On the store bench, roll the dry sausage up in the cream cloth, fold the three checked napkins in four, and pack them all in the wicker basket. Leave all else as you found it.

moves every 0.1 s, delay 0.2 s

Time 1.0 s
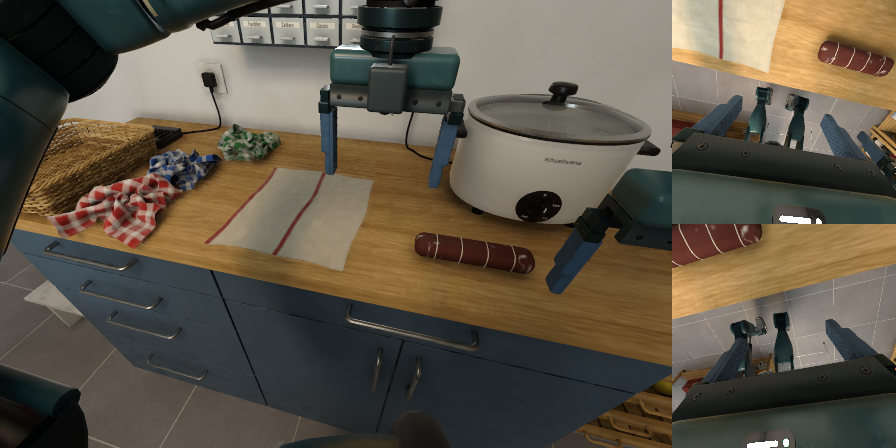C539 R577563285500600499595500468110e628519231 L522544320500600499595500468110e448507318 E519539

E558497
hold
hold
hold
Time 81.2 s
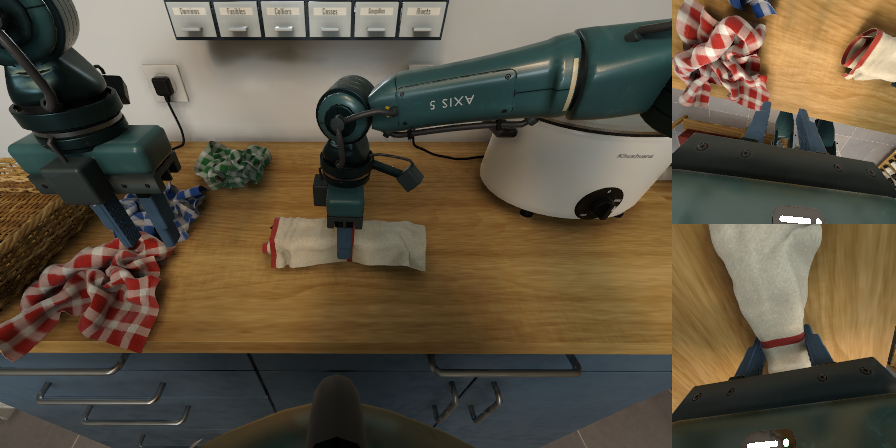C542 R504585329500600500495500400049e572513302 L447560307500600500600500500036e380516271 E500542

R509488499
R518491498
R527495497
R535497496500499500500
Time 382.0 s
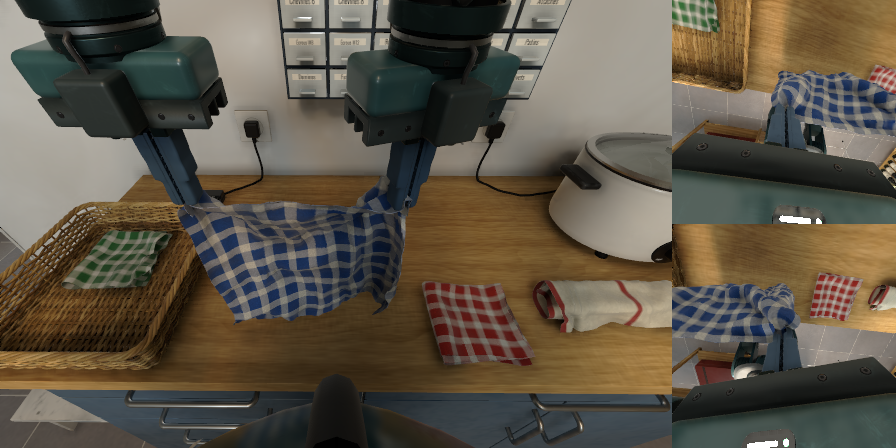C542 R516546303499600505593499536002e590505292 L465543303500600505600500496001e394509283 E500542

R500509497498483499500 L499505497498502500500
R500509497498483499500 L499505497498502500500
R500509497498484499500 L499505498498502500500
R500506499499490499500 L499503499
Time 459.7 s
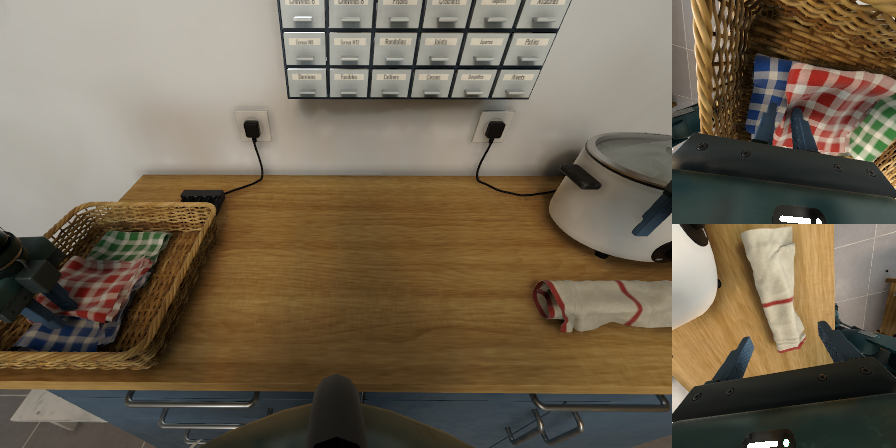C542 R620580315500600500500500400090e634537242 L390606308499600503494497600021e365541236 E500542

L501494496
L500492498499500500500
L499489499
L500488500
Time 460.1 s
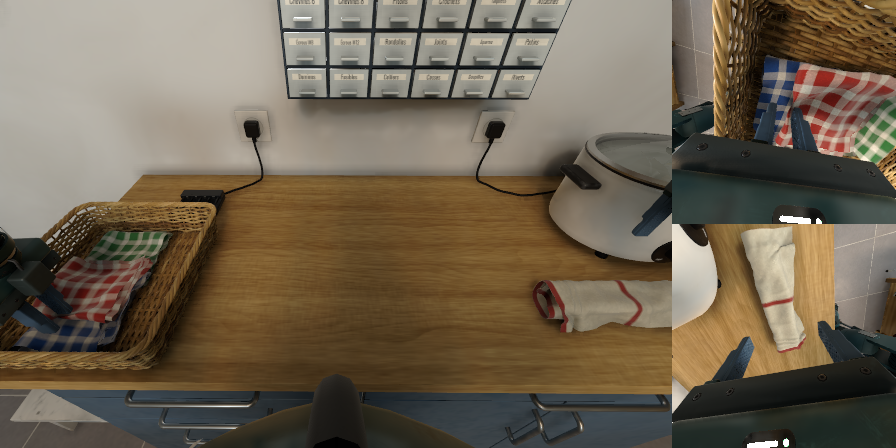C542 R620580315500600500500500400090e634537242 L390603306500600500495500600021e365541234 E500542

L501487500
L502485501500500500503
L503482501500502500500
L504480501500503500504
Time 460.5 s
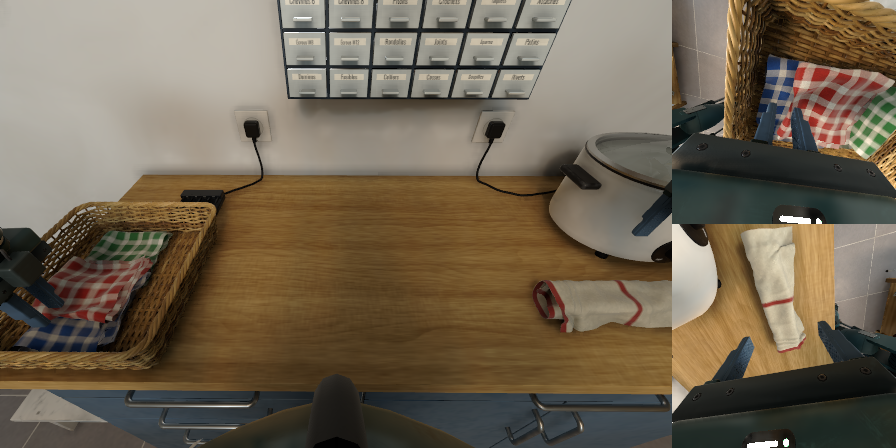C542 R620580315500600500500500400090e634537242 L390598306500600500495500600021e365541234 E500542

L505479501500504500500
L506479501500504500503
L507478501500504500500
L508477501500504500504
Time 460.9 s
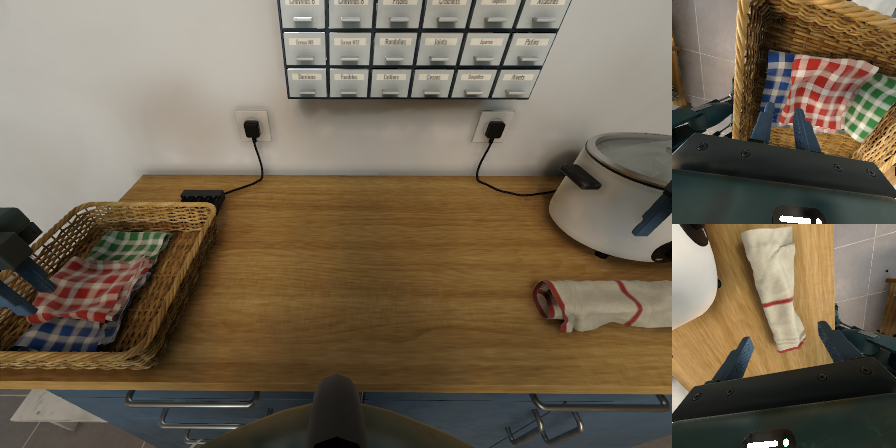C542 R620580315500600500500500400090e634537242 L392589306500600500500500600030e365540235 E500542

L509477502500506500500
L509478502500509500505
L510478502500510500500
L511478502500510500505
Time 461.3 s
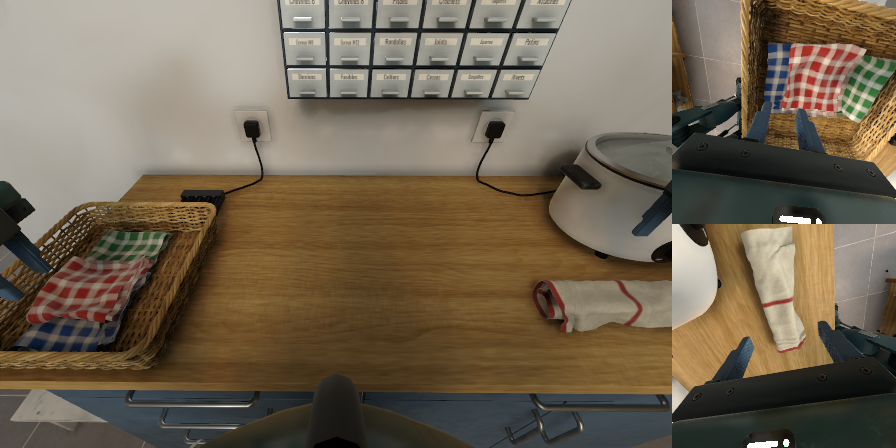C542 R619580315500600500500500400090e634537242 L396579307500600500508500600038e365539238 E500542

L511478502500510500500e503493512
L510479502500509500500e503492511
L506487501500505500500e502494507
hold
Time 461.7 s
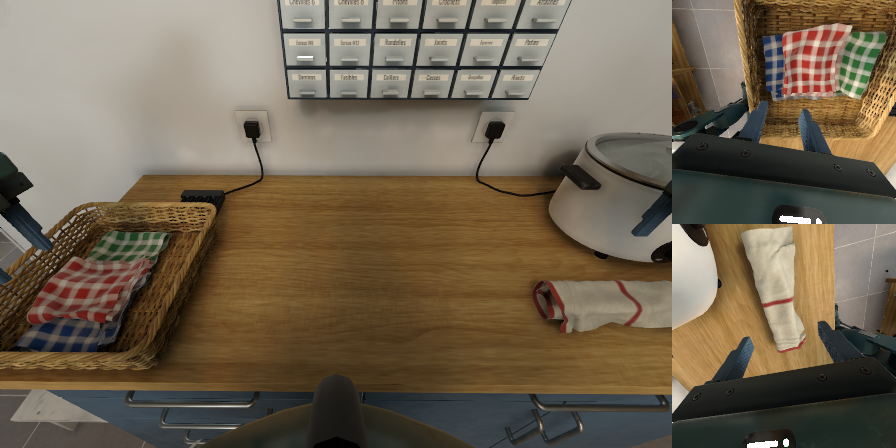C542 R619580315500600500500500400090e634537242 L401568308500600500525500597044e366536244 E500542

hold
L500501500500500500500
hold
hold
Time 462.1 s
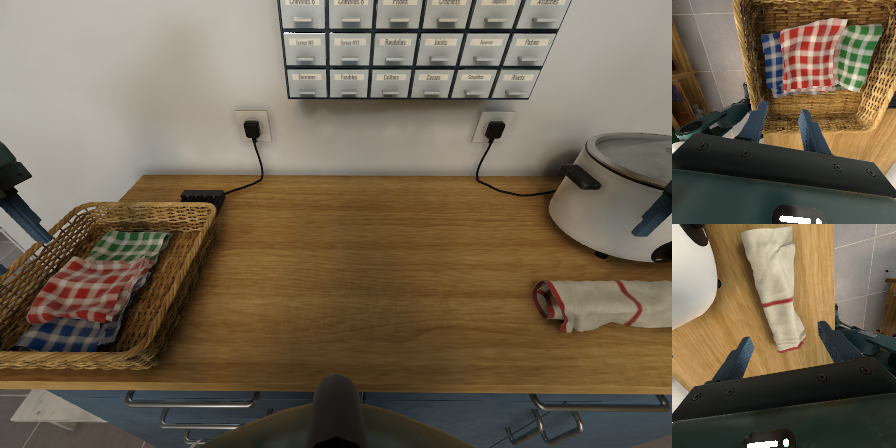C542 R620580315500600500500500400090e634537242 L402567308500600500526500597044e366536245 E500542

R502511502
R503523503
R504528503
R504526504
R504525504
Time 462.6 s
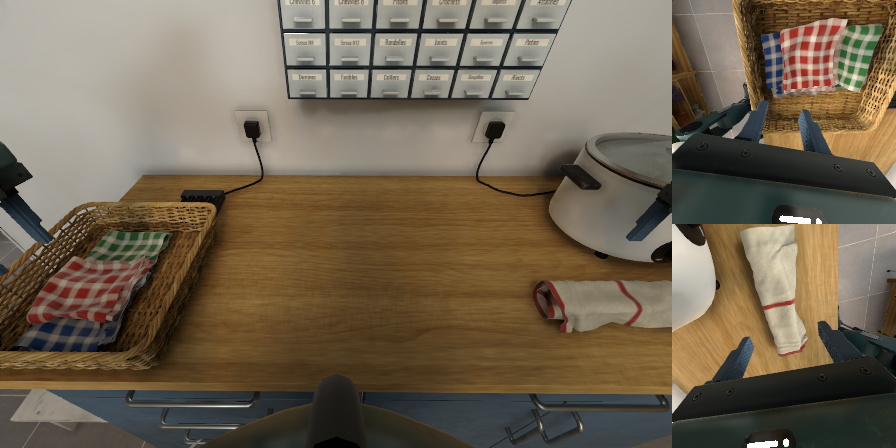C542 R620585315500600499500499400090e634537242 L402567308500600500526500597044e366536245 E500542

R503524503
R502522502
R501520501
R501519500
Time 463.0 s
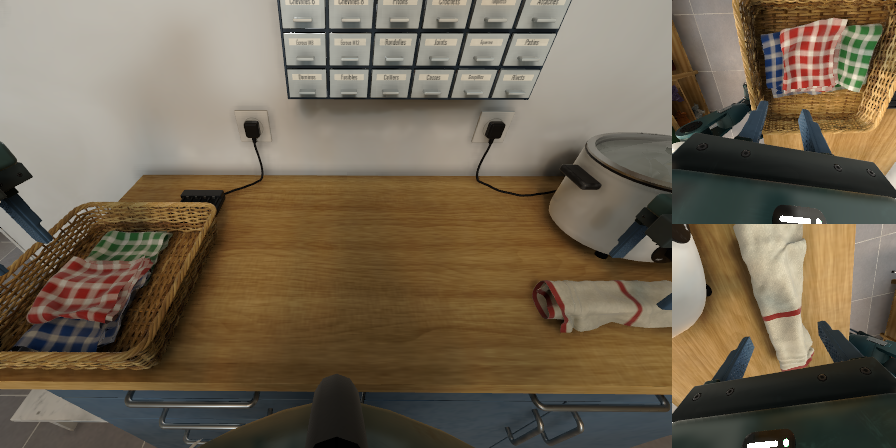C542 R622596317500600499500499400090e634539243 L402567308500600500526500597044e366536244 E500542

R500518500
R500517501
R500517500
R500517500
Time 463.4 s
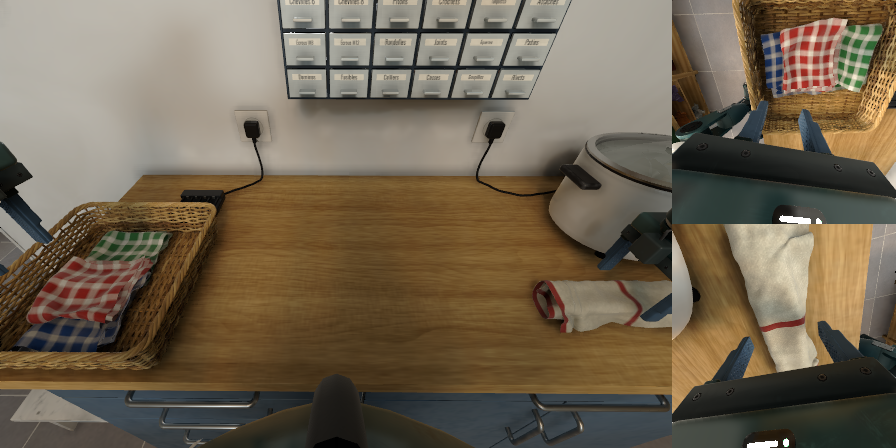C542 R622605317500600499500499400090e634540244 L402567308500600500526500597044e366536245 E500542

R500516500
R500509500
hold
hold
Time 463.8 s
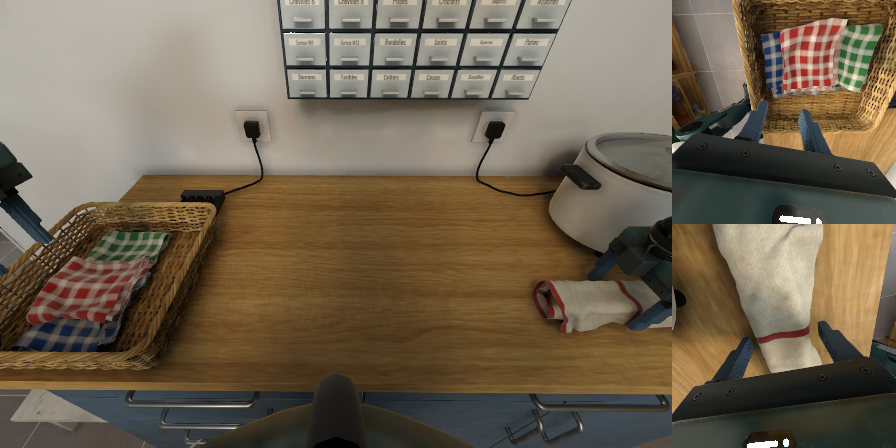C542 R622612317500600499500499400090e633540245 L402567308500600500526500597044e366536245 E500542

R500500500500500500497
hold
R500500500500500500497
hold
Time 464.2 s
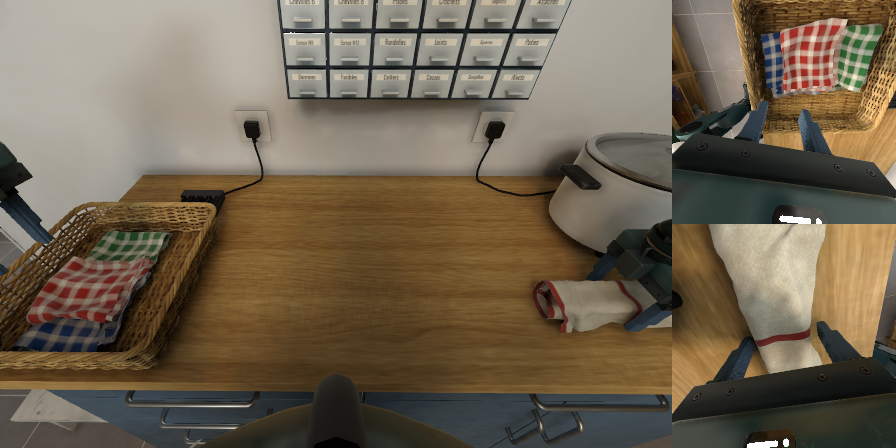C542 R622613317500600500500500400087e634540245 L402567308500600500526500597044e366536245 E500542

R500500500500500500497
hold
R500500500500500500497
hold
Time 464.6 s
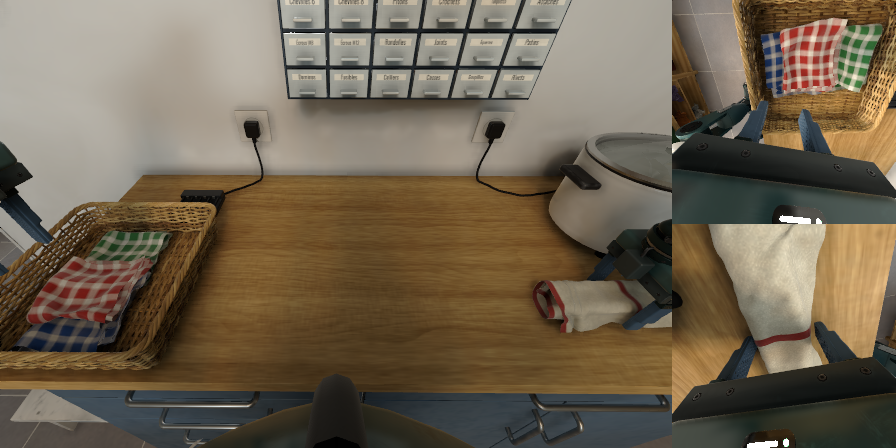C542 R622613317500600500500500400082e634540245 L402567308500600500526500597044e366536245 E500542

R500500500500500500497
hold
R500500500500500500497
hold
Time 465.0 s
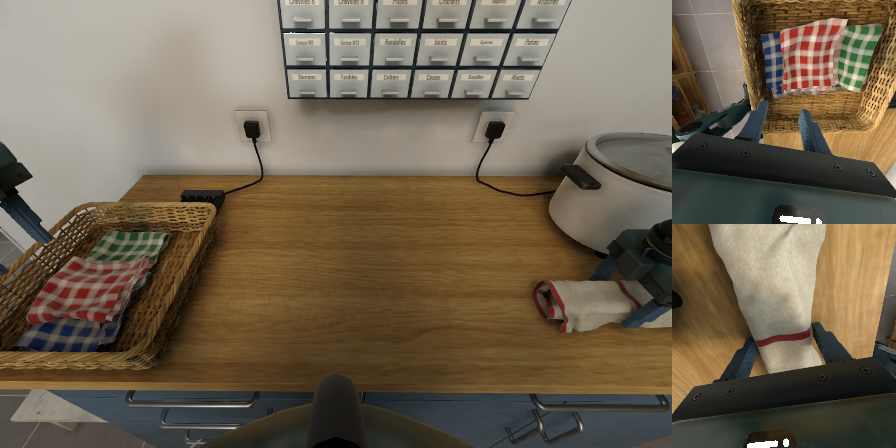C542 R622613317500600500500500400076e634540245 L402567308500600500526500597044e366536245 E500542

R500500500500500500497
hold
R500500500500500500497
hold
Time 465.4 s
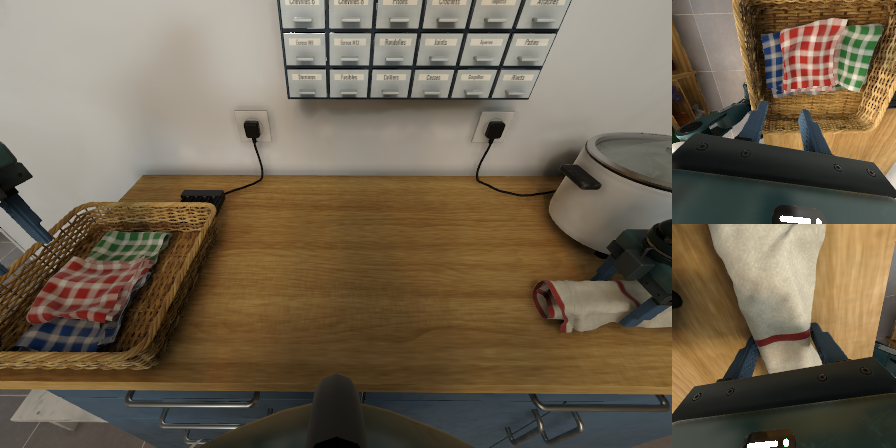C542 R622613317500600500500500400070e634540245 L402567308500600500526500597044e366536245 E500542

R500500500500500500497
hold
R500500500500500500497
hold
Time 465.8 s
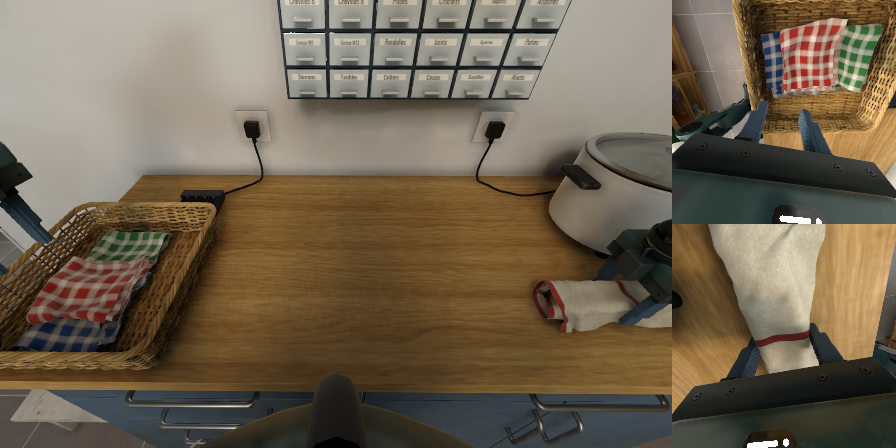C542 R622613317500600500500500400064e634540245 L402567308500600500526500597044e366536245 E500542

R500500500500500500497
hold
R500500500500500500497
hold
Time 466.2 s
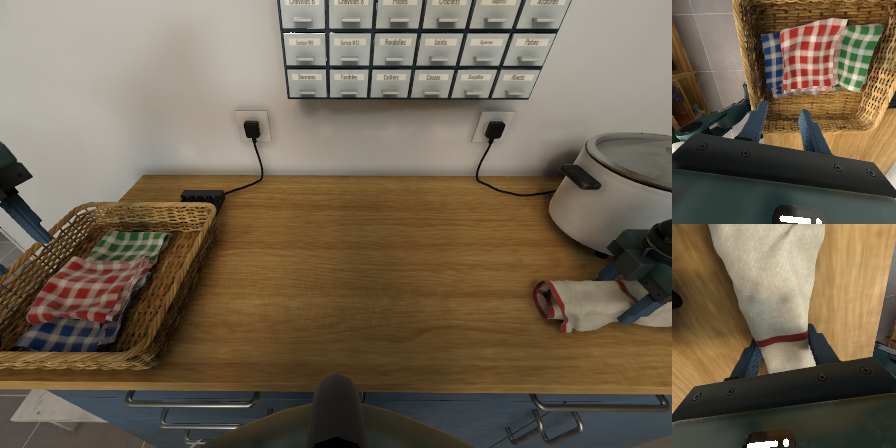C542 R622613317500600500500500400058e634540245 L402567308500600500526500597044e366536245 E500542

R500500500500500500497
hold
R500500500500500500497
hold
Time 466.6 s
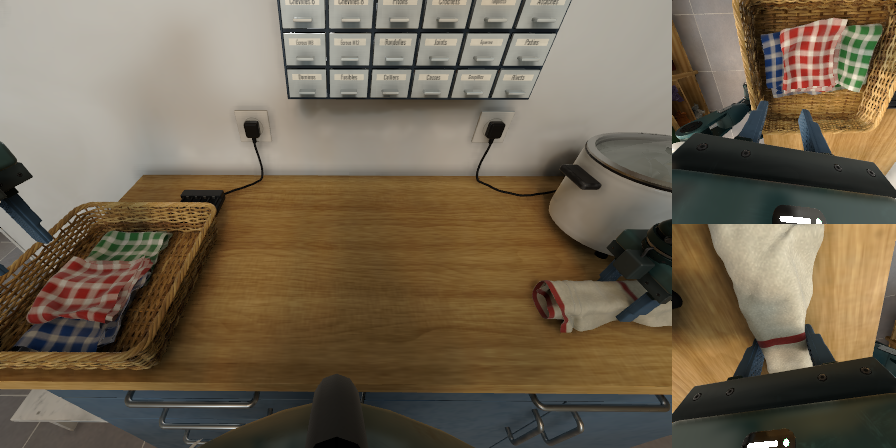C542 R622613317500600500500500400052e634540245 L402567308500600500526500597044e366536245 E500542

R500500500500500500497
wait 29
R499495500
R498491500
R498489501
